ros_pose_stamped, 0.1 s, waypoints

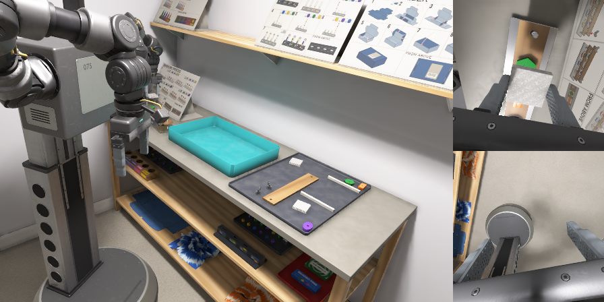R 421 -260 348, 0 0 -100, 13 -99 0, 110. L -166 780 148, 0 0 -100, 60 80 0, 55. Base. Camera 837 -846 733, -27 86 -44, 94 34 9
right_pose: {position: {x: 0.4209, y: -0.2605, z: 0.3483}, orientation: {x: -0.998, y: -0.066, z: -0.002, w: 0.000}}
right_gripper: {position: 0.1100}
left_pose: {position: {x: -0.1664, y: 0.7801, z: 0.1481}, orientation: {x: -0.314, y: -0.949, z: -0.001, w: 0.001}}
left_gripper: {position: 0.0549}
base: {forward: 0.0000, left: 0.0000, turn_left: 0.000}

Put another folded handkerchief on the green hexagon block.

right_pose: {position: {x: 0.4210, y: -0.2596, z: 0.3482}, orientation: {x: -0.998, y: -0.062, z: -0.001, w: -0.001}}
left_pose: {position: {x: -0.1702, y: 0.7768, z: 0.1126}, orientation: {x: -0.310, y: -0.951, z: -0.001, w: 0.002}}
left_gripper: {position: 0.0499}
base: {forward: -0.0011, left: 0.0000, turn_left: -0.001}
